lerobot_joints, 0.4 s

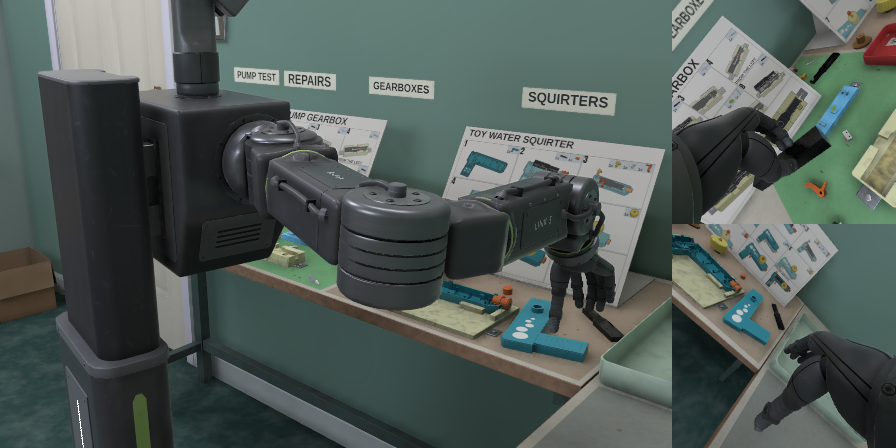R joints 92 109 -96 123 87 -50 0, 378 -427 938, 0 0 -100, 97 26 0, 81, tips 13 -10 103, 18 89 104, 3 90 105, -11 90 102, -24 88 86. L joints 76 103 -86 119 78 -44 16, 410 448 922, 0 1 -100, -100 8 0, 17, tips 11 -26 103, 19 -54 105, 6 -57 105, -8 -36 47, -18 -35 43. Torso joints 678. Base. Camera -367 -953 1323, 55 79 -29, 82 -57 -1
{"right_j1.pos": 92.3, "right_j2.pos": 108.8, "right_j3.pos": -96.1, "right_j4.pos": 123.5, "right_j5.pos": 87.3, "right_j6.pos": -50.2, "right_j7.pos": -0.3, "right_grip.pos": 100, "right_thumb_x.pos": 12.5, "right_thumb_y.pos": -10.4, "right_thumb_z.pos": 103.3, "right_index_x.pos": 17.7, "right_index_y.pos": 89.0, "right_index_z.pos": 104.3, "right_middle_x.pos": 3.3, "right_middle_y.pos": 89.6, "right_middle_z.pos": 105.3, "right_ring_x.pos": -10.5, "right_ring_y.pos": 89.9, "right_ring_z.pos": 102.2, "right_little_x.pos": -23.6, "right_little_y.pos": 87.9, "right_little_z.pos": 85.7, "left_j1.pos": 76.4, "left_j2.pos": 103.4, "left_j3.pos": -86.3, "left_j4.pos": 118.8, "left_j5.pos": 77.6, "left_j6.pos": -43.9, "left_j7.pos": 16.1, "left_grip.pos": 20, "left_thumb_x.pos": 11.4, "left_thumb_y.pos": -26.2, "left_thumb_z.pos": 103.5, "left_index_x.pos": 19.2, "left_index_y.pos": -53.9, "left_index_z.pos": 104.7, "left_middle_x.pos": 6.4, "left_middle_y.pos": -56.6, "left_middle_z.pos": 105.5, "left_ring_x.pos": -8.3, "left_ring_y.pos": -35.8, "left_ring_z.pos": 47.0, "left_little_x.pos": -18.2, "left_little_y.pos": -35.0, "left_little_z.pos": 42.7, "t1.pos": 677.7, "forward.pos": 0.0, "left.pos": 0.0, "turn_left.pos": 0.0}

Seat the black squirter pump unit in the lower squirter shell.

{"right_j1.pos": 92.3, "right_j2.pos": 108.8, "right_j3.pos": -96.2, "right_j4.pos": 123.5, "right_j5.pos": 87.3, "right_j6.pos": -50.2, "right_j7.pos": -0.3, "right_grip.pos": 100, "right_thumb_x.pos": 12.5, "right_thumb_y.pos": -10.3, "right_thumb_z.pos": 103.3, "right_index_x.pos": 17.8, "right_index_y.pos": 89.0, "right_index_z.pos": 104.3, "right_middle_x.pos": 3.3, "right_middle_y.pos": 89.6, "right_middle_z.pos": 105.3, "right_ring_x.pos": -10.6, "right_ring_y.pos": 89.9, "right_ring_z.pos": 102.2, "right_little_x.pos": -23.6, "right_little_y.pos": 87.8, "right_little_z.pos": 85.8, "left_j1.pos": 75.7, "left_j2.pos": 99.9, "left_j3.pos": -82.5, "left_j4.pos": 132.6, "left_j5.pos": 71.8, "left_j6.pos": -49.1, "left_j7.pos": 25.6, "left_grip.pos": 2, "left_thumb_x.pos": 14.6, "left_thumb_y.pos": -43.4, "left_thumb_z.pos": 97.0, "left_index_x.pos": 18.2, "left_index_y.pos": -45.0, "left_index_z.pos": 101.9, "left_middle_x.pos": 5.2, "left_middle_y.pos": -44.1, "left_middle_z.pos": 100.0, "left_ring_x.pos": -8.4, "left_ring_y.pos": -36.1, "left_ring_z.pos": 47.0, "left_little_x.pos": -17.9, "left_little_y.pos": -35.0, "left_little_z.pos": 42.6, "t1.pos": 677.7, "forward.pos": 0.1, "left.pos": -0.1, "turn_left.pos": 0.0}
